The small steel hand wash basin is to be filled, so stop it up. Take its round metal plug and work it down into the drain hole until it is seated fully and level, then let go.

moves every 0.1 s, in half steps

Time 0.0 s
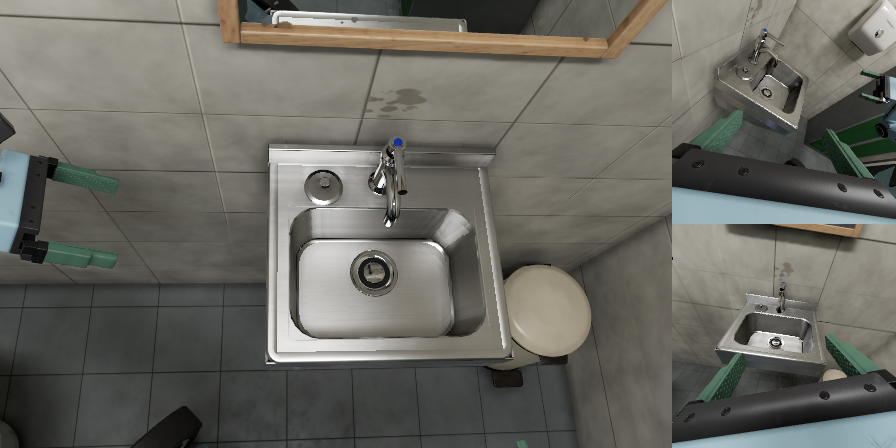C569 R554668245493539592593468520110e572693138 L450665311586551499519466408110e369696279

hold
L506506503
L515516507500498502500
L527530513500496504500
L540544520503494506500
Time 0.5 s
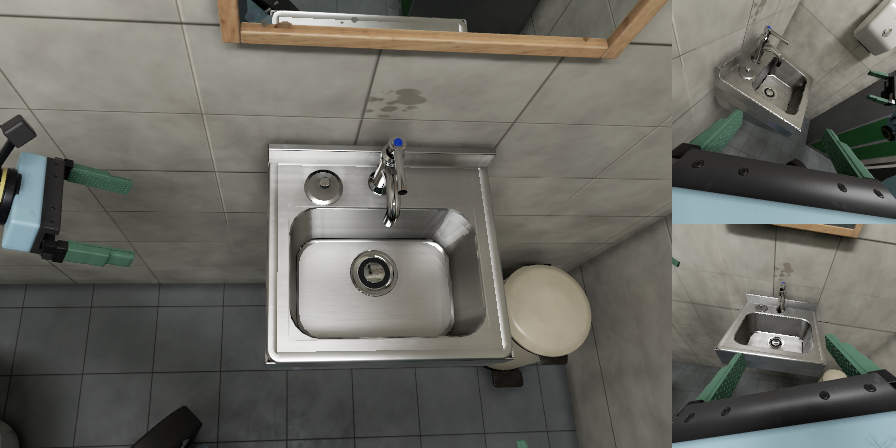C569 R554668245493539592593468520110e572693138 L454670313585552501522467408110e369696279

L553556527503492506500
L563562532503490508487
L570564536503488510500
L574564537505488512480
L574560539505486514500e526478546
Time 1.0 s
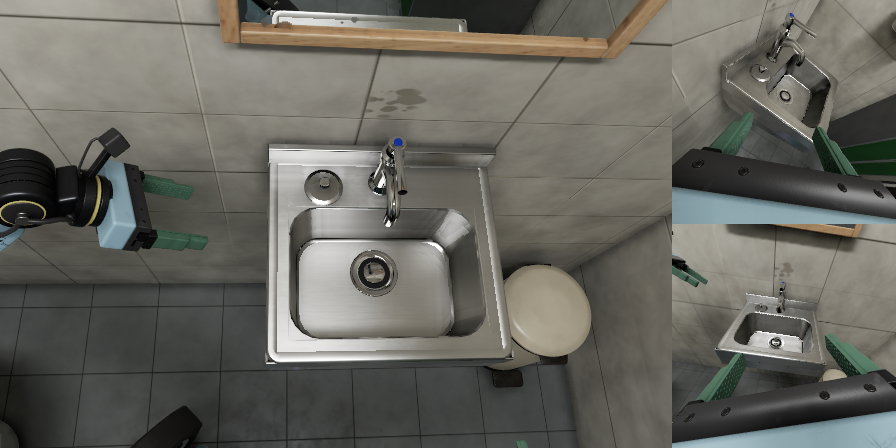C569 R554668245493539592593468520110e572693138 L473687322579560511533472410082e371693284

L576556541505482514483e543484552
L579550545505480516500e563496554
L579546547506480518482e585510550
L579540549506478520500e605520544
L581536549506474522493
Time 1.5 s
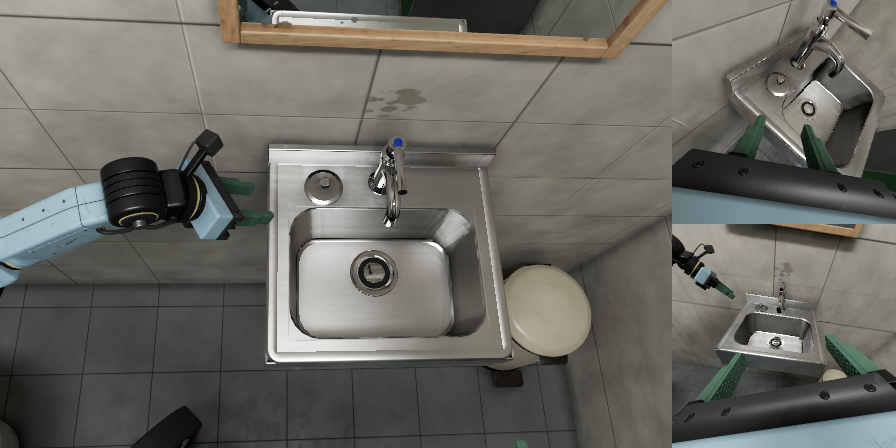C569 R554668245493539592593468520110e572693138 L494700334565571527553484417045e391693298

L581528547506474522500
L572518541508476521500
L555510533508480517500
L540504524505486512500
L526500516503490508500
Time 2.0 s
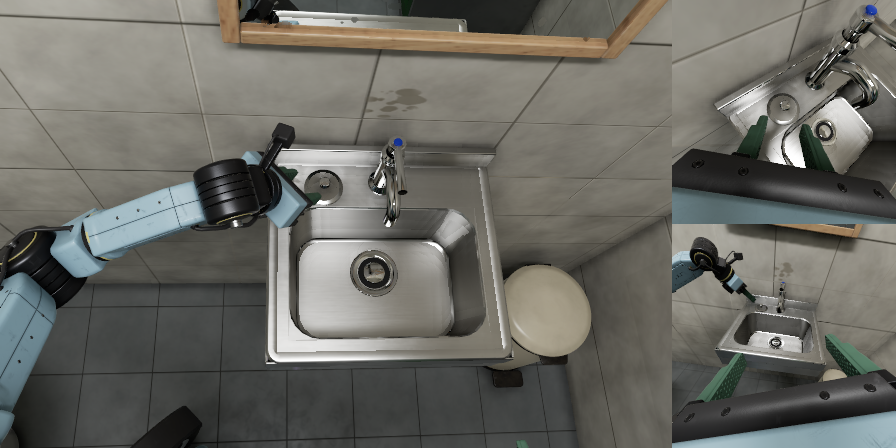C569 R554668245493539592593468520110e572693138 L510704343547578541568498427045e417694304

L515500509501494506500
L506500503500496502500
L502500502
hold
hold
L507508505
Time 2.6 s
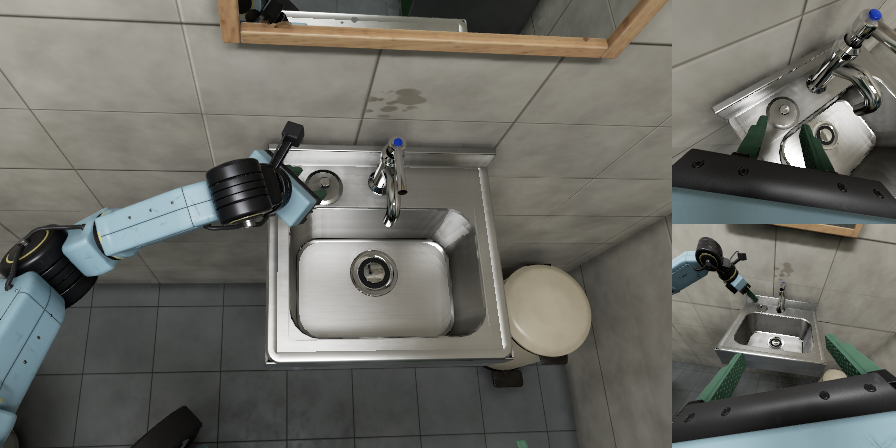C569 R554668245493539592593469520110e572693138 L511704344544579543570500429045e421694304

L511518511500500500495
L518528518
L524536522500500500491
L524538522
L520536520
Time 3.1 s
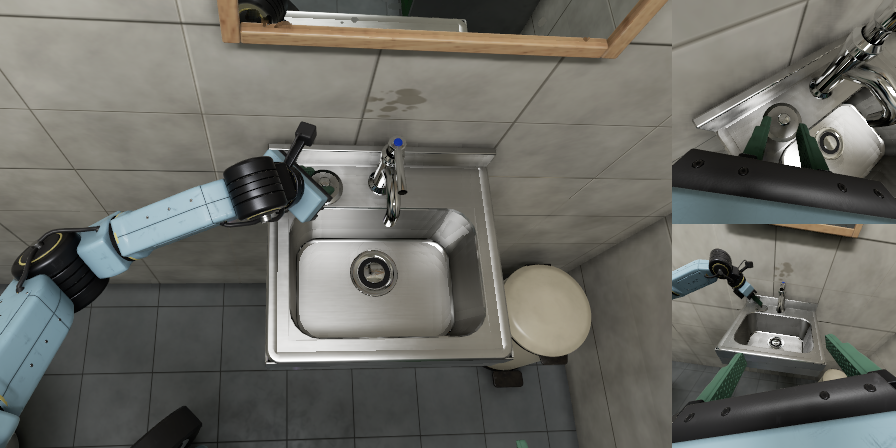C569 R554668245493539592593469520110e572694138 L516712349544579543570500429036e425695303

L515528515
L509518509
L504508504
L502502500500500500497
L500502500
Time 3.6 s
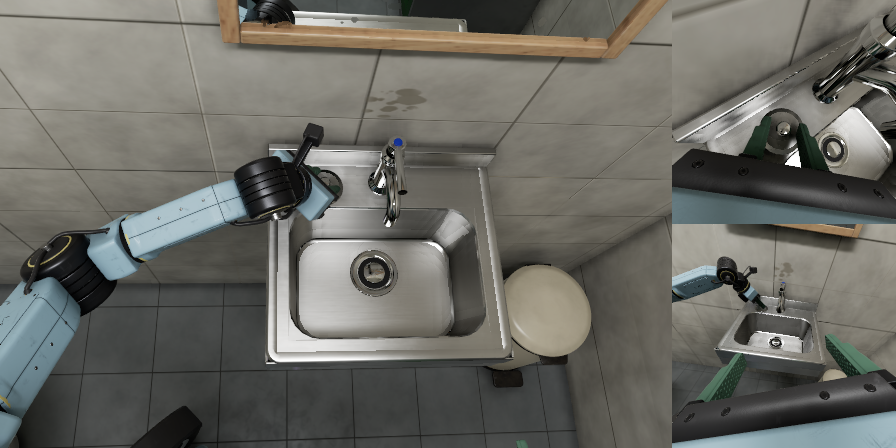C569 R554668245493539592593468520110e572693138 L519716351544579543570500429034e427695302

hold
hold
hold
L500500500500500500467
hold
hold
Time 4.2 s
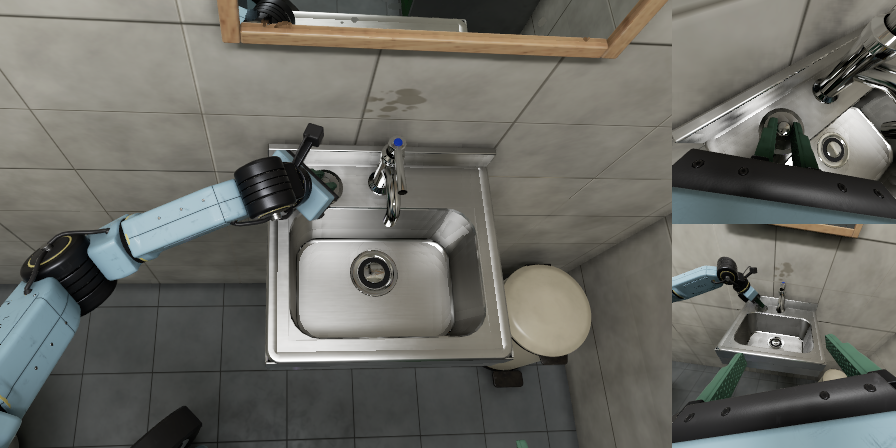C569 R554668245493539592593469520110e572693138 L518716351544579543570500429019e427695302

hold
L498492498
L495476494
L502466480500502500500
L516468452
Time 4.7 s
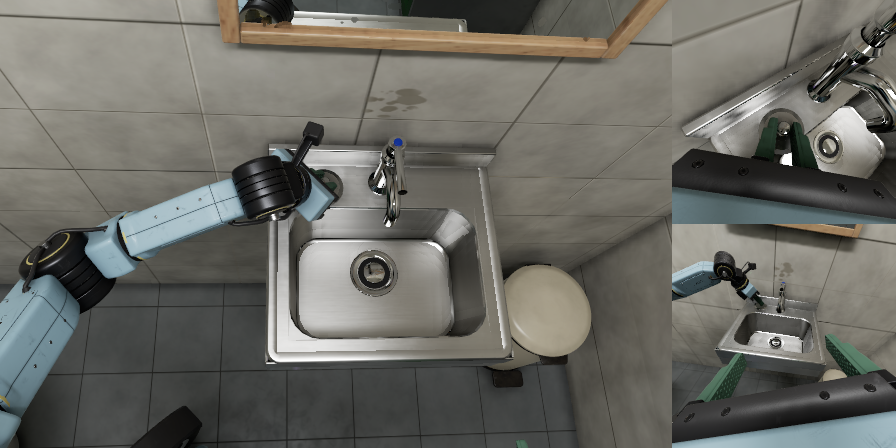C569 R554668245493539592593468520110e572693138 L519711348544579543569500428019e427694303

L531480427500504500500
L544496411500506500500
L550520413500506500500e538526472
L551546427500506500500e533530469
L545568449500506500500e518516482
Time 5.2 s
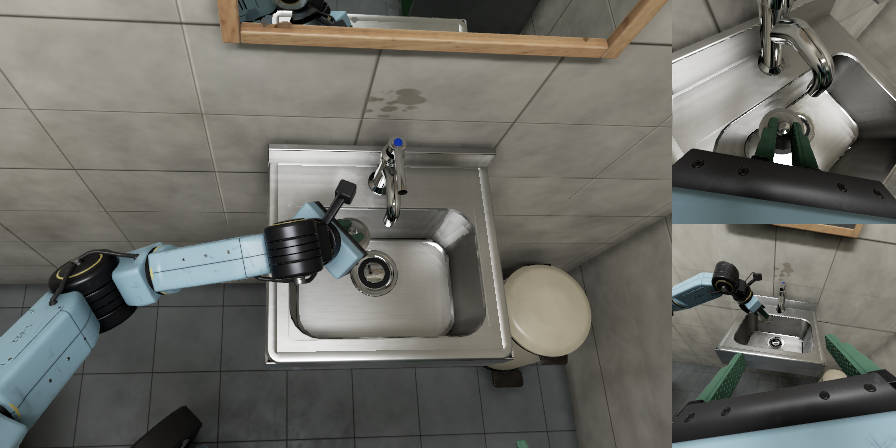C569 R554668245493539592593468520110e572693138 L531717327546579540566500425019e435699298

L536584478e507510489
L526580498500504500500e505514485
L518568502
L512546503500502500500
L506526501
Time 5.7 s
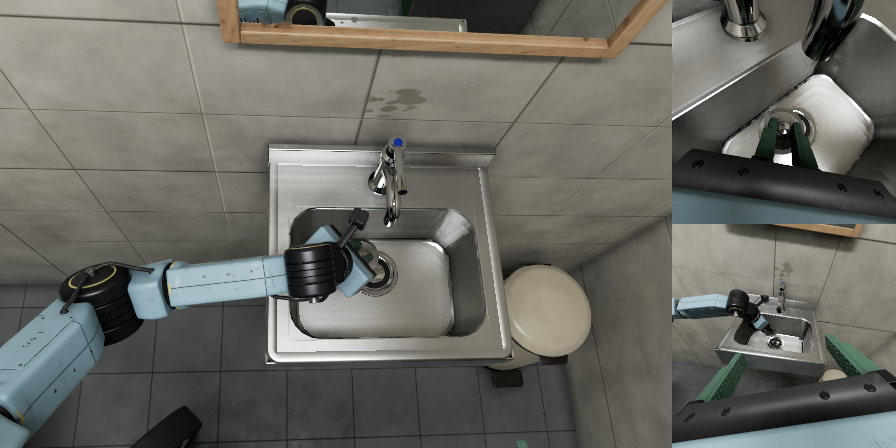C569 R554668245493539592593468520110e572693138 L537734325547579539564500423019e437703294

L502512502500502498500
L502506502
L500502502500500500500
hold
L500500500
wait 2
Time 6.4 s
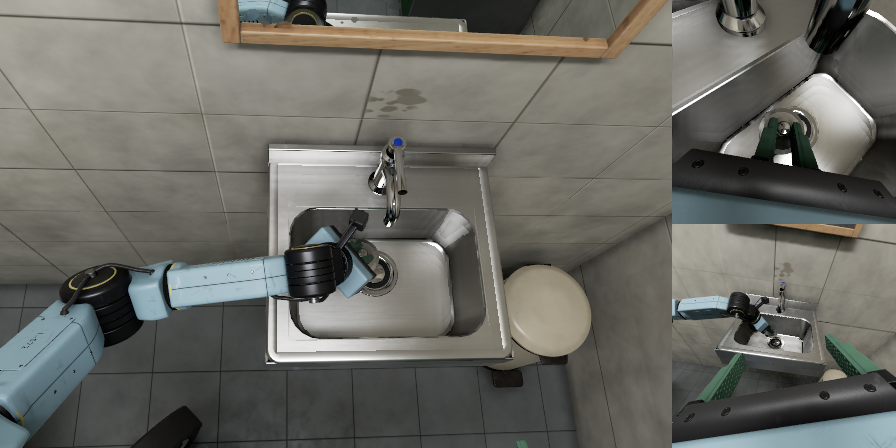C569 R554668245493539592593469520110e572693138 L537735326548579539563500423019e437703294

L510508495
L521516490
L533526483e526494498
L536532480e530490499
L527534487e522490500
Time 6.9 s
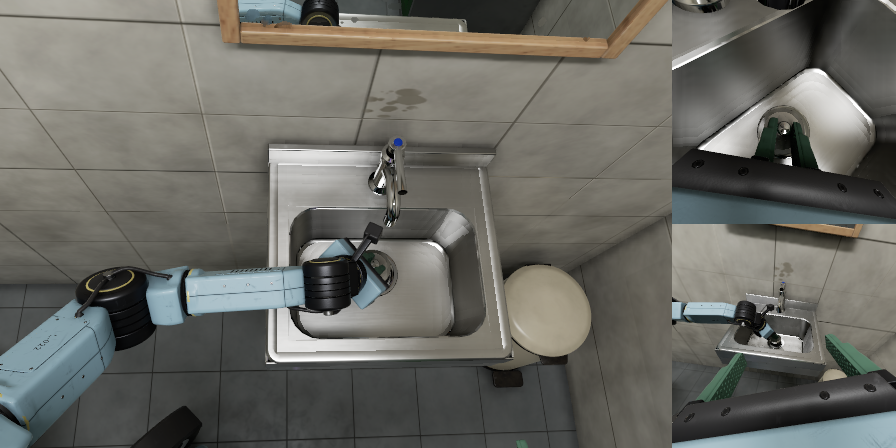C569 R554668245493539592593469520110e572693138 L544742322548579539563500423019e443702293

L513532493e510492503
L504528498e502496502
L500522500
L500518500
L500516498
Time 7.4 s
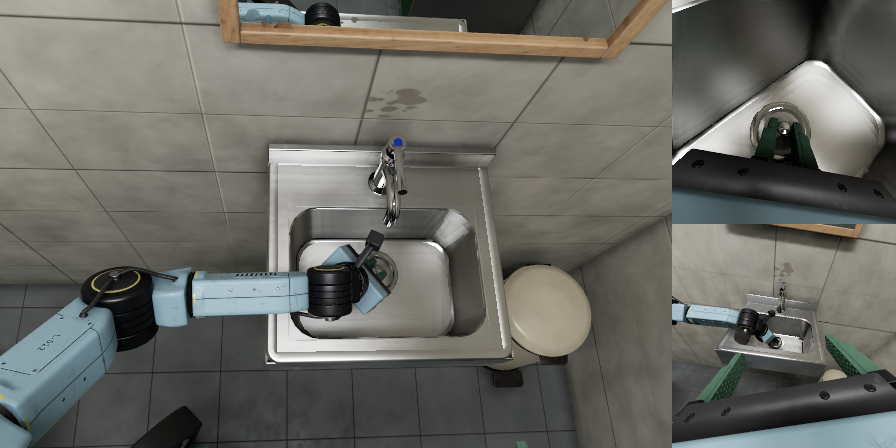C569 R554668245493539592593468520110e571693138 L545747322548578539563500423019e444702293

hold
hold
L500508498
L500502498498500502517
L498500498
hold
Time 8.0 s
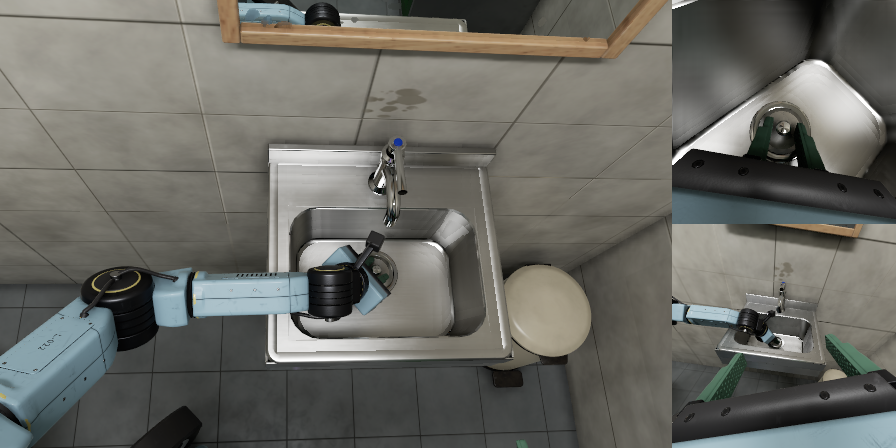C569 R554669245493539592593469520110e571693138 L545747322548579539563500422036e444702293

hold
L500496500500500500505
L496486496
L491470493500500500512
L485450485
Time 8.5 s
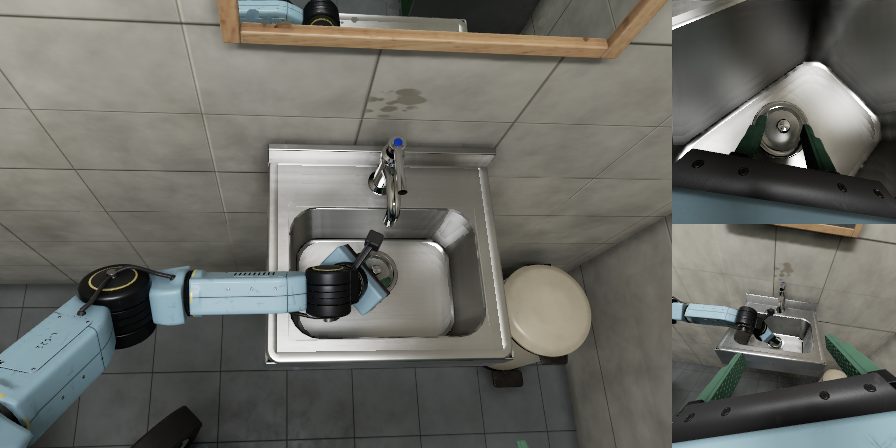C569 R554668245493539592593469520110e571693138 L544744321548579539563500422053e443701294

L480430478500500500516
L479416470
L481406466500500500517
L486400463502500498500
L492400463504500496514
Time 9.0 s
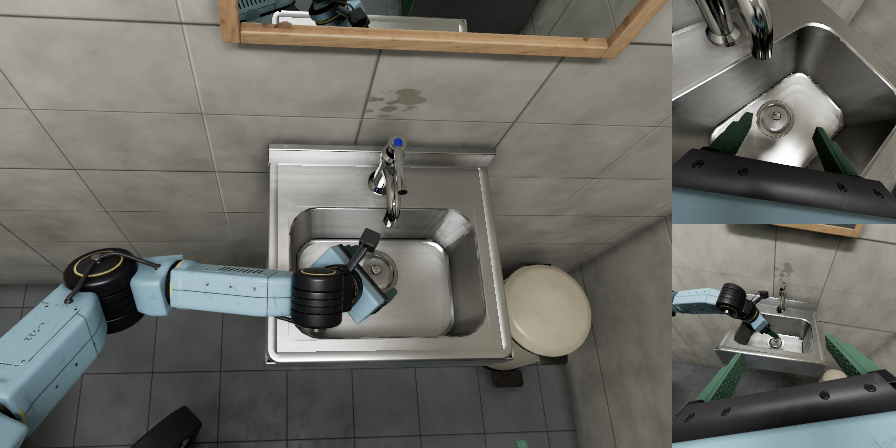C569 R554668245493539592593469520110e571693138 L539721313549578540563500422084e440697298

L500398462505500493500
L506400461505500491509e526454524
L507412465505500491500e525446528
L506426473505500493504e520446524
L504448480504500496500e517460514
